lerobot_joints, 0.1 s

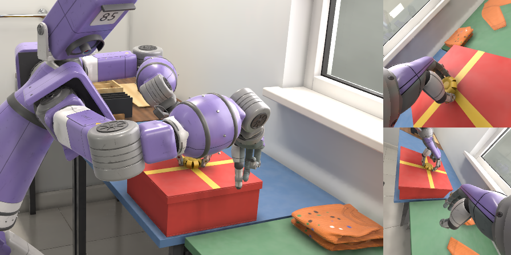R joints -25 98 67 102 120 -71 -42, 460 -335 212, -1 0 -100, 51 86 0, 32, tips 15 23 124, 24 70 125, 7 71 125, -10 40 66. L joints 124 22 -92 126 54 -91 93, 441 -35 137, 1 2 -100, -98 19 0, 43, tips 15 -18 124, 24 -75 126, 6 -76 125, -10 -43 56. Torso joints 350. Base. Camera -46 -1516 753, 29 90 -32, 96 -29 6
{"right_j1.pos": -25.3, "right_j2.pos": 97.7, "right_j3.pos": 67.2, "right_j4.pos": 101.9, "right_j5.pos": 120.5, "right_j6.pos": -70.8, "right_j7.pos": -42.5, "right_grip.pos": 34, "right_thumb_x.pos": 15.1, "right_thumb_y.pos": 23.0, "right_thumb_z.pos": 124.4, "right_index_x.pos": 23.8, "right_index_y.pos": 69.9, "right_index_z.pos": 125.5, "right_middle_x.pos": 6.6, "right_middle_y.pos": 70.5, "right_middle_z.pos": 125.3, "right_ring_x.pos": -9.8, "right_ring_y.pos": 40.4, "right_ring_z.pos": 66.0, "left_j1.pos": 124.5, "left_j2.pos": 21.9, "left_j3.pos": -92.5, "left_j4.pos": 125.8, "left_j5.pos": 54.0, "left_j6.pos": -90.8, "left_j7.pos": 93.4, "left_grip.pos": 45, "left_thumb_x.pos": 15.1, "left_thumb_y.pos": -18.0, "left_thumb_z.pos": 124.4, "left_index_x.pos": 24.3, "left_index_y.pos": -75.4, "left_index_z.pos": 125.6, "left_middle_x.pos": 6.2, "left_middle_y.pos": -76.2, "left_middle_z.pos": 125.5, "left_ring_x.pos": -10.1, "left_ring_y.pos": -43.1, "left_ring_z.pos": 56.0, "t1.pos": 349.8, "forward.pos": 0.0, "left.pos": 0.0, "turn_left.pos": 0.0}

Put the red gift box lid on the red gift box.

{"right_j1.pos": -25.3, "right_j2.pos": 97.7, "right_j3.pos": 67.2, "right_j4.pos": 101.9, "right_j5.pos": 120.5, "right_j6.pos": -70.8, "right_j7.pos": -42.5, "right_grip.pos": 34, "right_thumb_x.pos": 15.0, "right_thumb_y.pos": 23.2, "right_thumb_z.pos": 124.4, "right_index_x.pos": 23.9, "right_index_y.pos": 69.1, "right_index_z.pos": 125.5, "right_middle_x.pos": 6.5, "right_middle_y.pos": 70.6, "right_middle_z.pos": 125.3, "right_ring_x.pos": -9.8, "right_ring_y.pos": 40.3, "right_ring_z.pos": 65.9, "left_j1.pos": 124.1, "left_j2.pos": 21.9, "left_j3.pos": -92.8, "left_j4.pos": 125.8, "left_j5.pos": 53.5, "left_j6.pos": -90.6, "left_j7.pos": 93.5, "left_grip.pos": 29, "left_thumb_x.pos": 17.0, "left_thumb_y.pos": -37.7, "left_thumb_z.pos": 120.3, "left_index_x.pos": 23.6, "left_index_y.pos": -66.2, "left_index_z.pos": 124.3, "left_middle_x.pos": 6.3, "left_middle_y.pos": -65.9, "left_middle_z.pos": 123.0, "left_ring_x.pos": -10.1, "left_ring_y.pos": -43.2, "left_ring_z.pos": 56.0, "t1.pos": 349.8, "forward.pos": 0.1, "left.pos": 0.2, "turn_left.pos": 0.0}
